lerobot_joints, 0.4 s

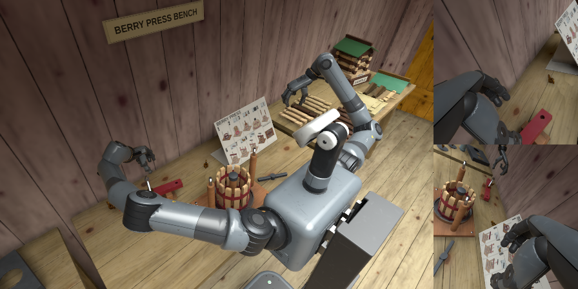R joints 2 81 40 106 114 -102 -27, 426 -439 403, 0 0 -100, 62 78 0, 47, tips 17 15 124, 26 79 125, 6 78 124, -13 40 66. L joints 96 69 -115 67 -19 51 137, 664 231 258, -19 -27 -94, -82 57 1, 56, tips 16 -11 124, 27 -83 125, 6 -83 125, -13 -40 67. Torso joints 722. Base. Camera -131 520 1057, 58 -49 -66, -66 -76 -1
{"right_j1.pos": 2.4, "right_j2.pos": 80.6, "right_j3.pos": 40.4, "right_j4.pos": 105.9, "right_j5.pos": 114.0, "right_j6.pos": -101.8, "right_j7.pos": -26.6, "right_grip.pos": 49, "right_thumb_x.pos": 16.8, "right_thumb_y.pos": 14.9, "right_thumb_z.pos": 124.0, "right_index_x.pos": 26.4, "right_index_y.pos": 78.6, "right_index_z.pos": 124.9, "right_middle_x.pos": 5.6, "right_middle_y.pos": 78.4, "right_middle_z.pos": 124.5, "right_ring_x.pos": -13.1, "right_ring_y.pos": 40.2, "right_ring_z.pos": 66.4, "left_j1.pos": 96.0, "left_j2.pos": 69.2, "left_j3.pos": -114.5, "left_j4.pos": 66.8, "left_j5.pos": -18.9, "left_j6.pos": 50.8, "left_j7.pos": 136.9, "left_grip.pos": 59, "left_thumb_x.pos": 16.5, "left_thumb_y.pos": -10.5, "left_thumb_z.pos": 123.6, "left_index_x.pos": 26.9, "left_index_y.pos": -83.1, "left_index_z.pos": 124.8, "left_middle_x.pos": 5.6, "left_middle_y.pos": -83.2, "left_middle_z.pos": 124.9, "left_ring_x.pos": -13.1, "left_ring_y.pos": -40.4, "left_ring_z.pos": 66.6, "t1.pos": 722.3, "forward.pos": 0.0, "left.pos": 0.0, "turn_left.pos": 0.0}

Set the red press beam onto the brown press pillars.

{"right_j1.pos": 2.4, "right_j2.pos": 80.6, "right_j3.pos": 40.4, "right_j4.pos": 105.9, "right_j5.pos": 114.0, "right_j6.pos": -101.8, "right_j7.pos": -26.6, "right_grip.pos": 49, "right_thumb_x.pos": 16.7, "right_thumb_y.pos": 15.2, "right_thumb_z.pos": 124.0, "right_index_x.pos": 26.0, "right_index_y.pos": 78.8, "right_index_z.pos": 124.9, "right_middle_x.pos": 5.6, "right_middle_y.pos": 78.3, "right_middle_z.pos": 124.4, "right_ring_x.pos": -13.3, "right_ring_y.pos": 40.0, "right_ring_z.pos": 65.6, "left_j1.pos": 86.3, "left_j2.pos": 69.1, "left_j3.pos": -115.9, "left_j4.pos": 70.2, "left_j5.pos": -12.9, "left_j6.pos": 32.3, "left_j7.pos": 140.8, "left_grip.pos": 59, "left_thumb_x.pos": 16.5, "left_thumb_y.pos": -10.3, "left_thumb_z.pos": 123.5, "left_index_x.pos": 27.2, "left_index_y.pos": -83.3, "left_index_z.pos": 124.9, "left_middle_x.pos": 5.6, "left_middle_y.pos": -83.5, "left_middle_z.pos": 124.9, "left_ring_x.pos": -13.3, "left_ring_y.pos": -40.7, "left_ring_z.pos": 66.2, "t1.pos": 722.6, "forward.pos": 0.0, "left.pos": 0.0, "turn_left.pos": 0.0}
